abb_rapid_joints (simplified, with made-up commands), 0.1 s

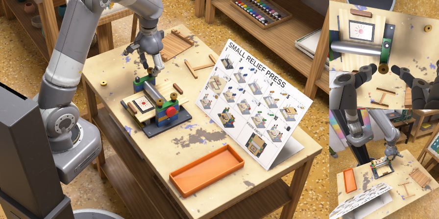R joints 15 23 20 111 -25 55 -77, 557 17 150, 0 0 -100, 30 96 1, 35, tips 0 -30 176, 30 124 157, 0 28 178, -30 125 157. Torso joints 778. Base. Camera -530 -834 1305, 57 41 -71, 58 -81 0
MoveAbsJ [15.0,23.4,19.9,111.0,-24.9,55.1,-77.1], v10, fine, tool0;
g_MoveTo 35.1;
Set_thumb [0.0,-30.3,175.7];
Set_index [30.3,124.3,156.8];
Set_middle [0.0,28.1,177.6];
Set_ring [-30.3,124.8,156.9];
Set_torso [778.2];
Set_base [0.0,0.0,0.0];

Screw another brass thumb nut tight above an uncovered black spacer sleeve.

MoveAbsJ [20.3,24.3,26.3,111.1,-28.6,55.7,-99.8], v300, fine, tool0;
g_MoveTo 30.2;
Set_thumb [0.0,-25.3,175.7];
Set_index [30.3,124.0,157.0];
Set_middle [0.0,24.1,177.6];
Set_ring [-30.3,124.2,156.7];
